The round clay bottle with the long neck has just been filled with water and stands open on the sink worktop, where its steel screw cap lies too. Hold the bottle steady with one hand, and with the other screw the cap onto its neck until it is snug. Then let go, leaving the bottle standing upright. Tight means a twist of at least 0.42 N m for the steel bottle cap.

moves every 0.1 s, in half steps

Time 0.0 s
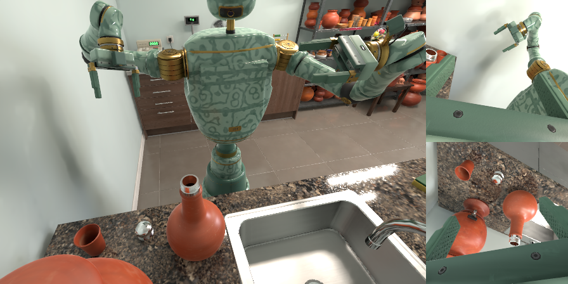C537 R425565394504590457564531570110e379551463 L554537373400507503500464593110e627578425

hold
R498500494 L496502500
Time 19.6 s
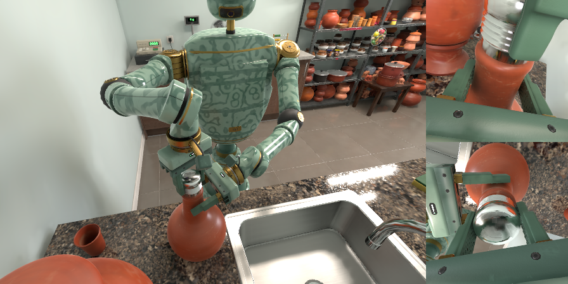C537 R482597332500600500425500434053e432558381 L479613330415521451450500587058e570602414

R498500500500516500500
hold
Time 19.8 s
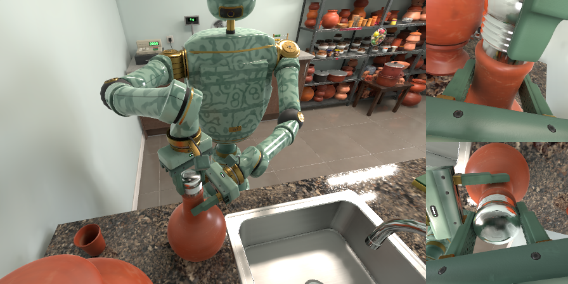C537 R482597332500600500424500435053e432558381 L479613330415521451450500587058e570602414

hold
R498500498500506500523 L500502500500496500527
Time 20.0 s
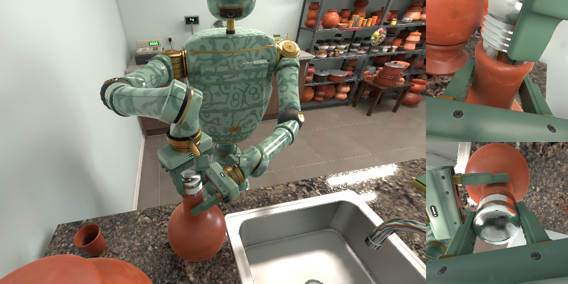C537 R482597332500600500424500435052e432558381 L479613330415521451450500587058e570602414

hold
hold
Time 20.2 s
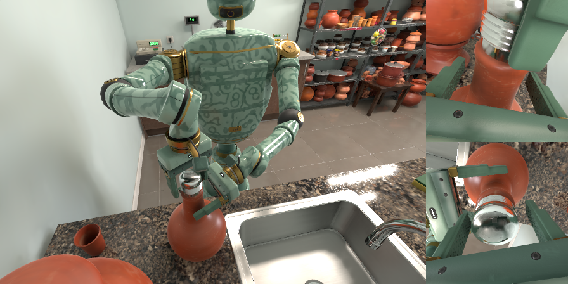C537 R482597332500600500423500436076e432558381 L479614330416521450449500586085e571602414

hold
R500496502500500500504 L502500500500498500525
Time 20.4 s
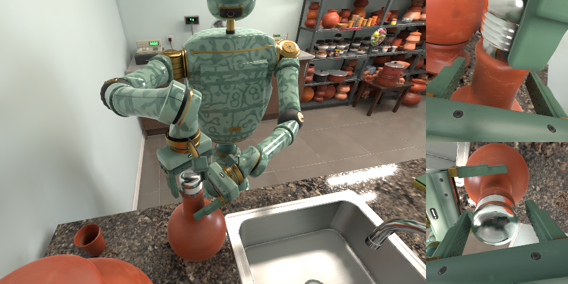C537 R482597332500600500422500437076e432558381 L479614330416521450449500586085e571602414

R500488502 L508496505
R500472502 L519494513
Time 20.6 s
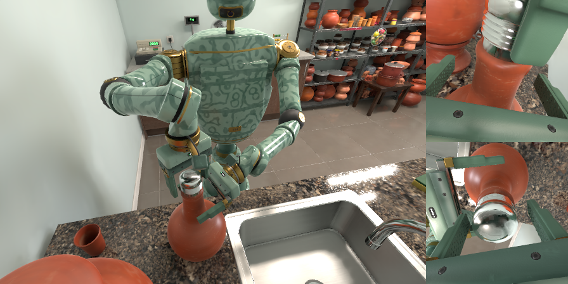C537 R482596332500600500423500437080e432557381 L480613330416521450448500586110e572602414

R498446502496500500500 L536490524
R494426504492500501530 L553484534
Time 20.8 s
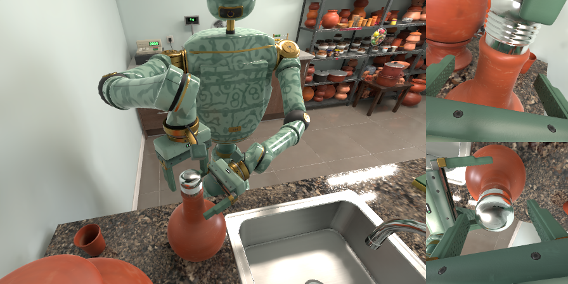C537 R481589332500600498423499437093e432554381 L485612333417521449448500585110e577604415

R473420512482500499500 L567476543
R451428520472500498500 L572468549
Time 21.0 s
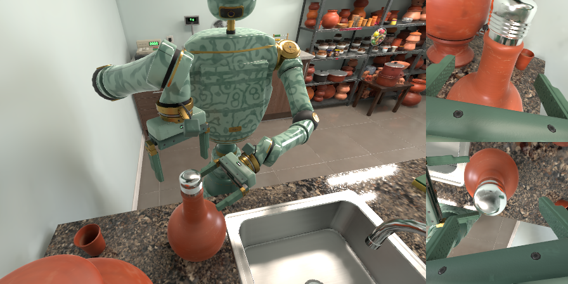C537 R478580333500599490423494437110e429550383 L493609338417521449448500585110e586605417

R436450527472500496500 L563464546
R432472529474500496500 L553464536
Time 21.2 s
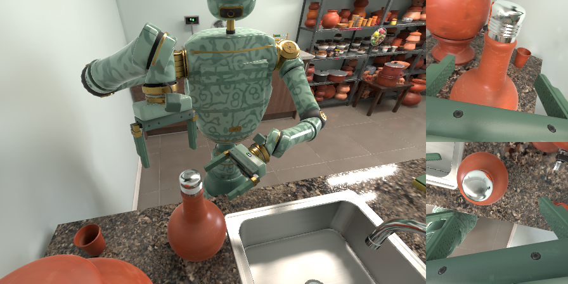C537 R471575337502598478423488438110e419549387 L500605343417521449448500585110e595606420

R447488522484500499500 L536472524
R469496514492500501500 L521482515
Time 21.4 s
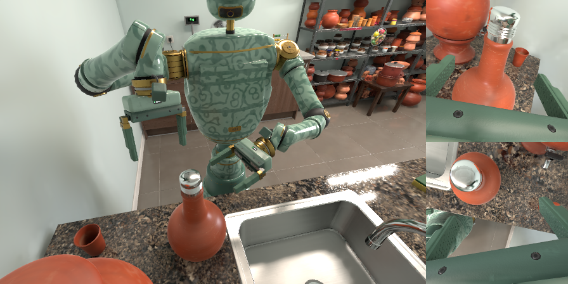C537 R466575338502596474422485439110e412550391 L503603345417521449448500585110e600606422

R486500507
L502496502
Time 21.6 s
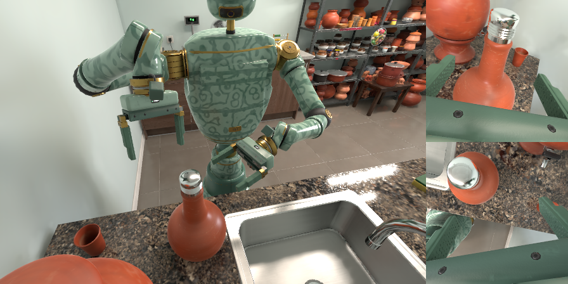C537 R465575339502596472422484439110e410551393 L504602345416521449448500585110e601606422

hold
hold
